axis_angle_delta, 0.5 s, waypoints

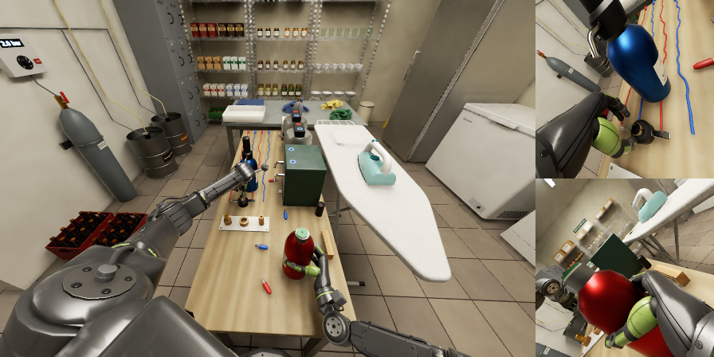R 424 112 112, 22 97 -9, 98 -22 0, 90, tips 16 -12 122, 21 94 127, 4 93 126, -12 92 122, -27 92 108. L 579 475 86, 1 0 -100, -46 -89 -1, 39, tips 15 -20 124, 24 -73 125, 6 -74 125, -10 -40 67, -22 -39 60. Base. Head 30 39. Camera 97 45 691, 67 39 -64, 50 -87 0

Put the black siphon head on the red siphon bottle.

right position: 0.0 0.0 0.0; rotation: 0.67 0.74 0.09 0.2; gripper: 7.5; thumb: -0.6 1.8 0.2; index: 0.0 -1.1 0.1; middle: 0.0 -1.5 -0.1; ring: 0.0 -0.6 0.0; little: 0.0 -0.3 0.1
left position: 0.2 -0.1 -0.8; rotation: 0.86 0.34 -0.37 0.1; gripper: 3.8; thumb: 0.0 -0.2 0.0; index: 0.0 0.2 0.0; middle: 0.0 0.2 0.0; ring: 0.0 0.0 0.0; little: 0.0 0.0 0.0
base: 0.0 0.0 0.0
head: 0.0 0.1
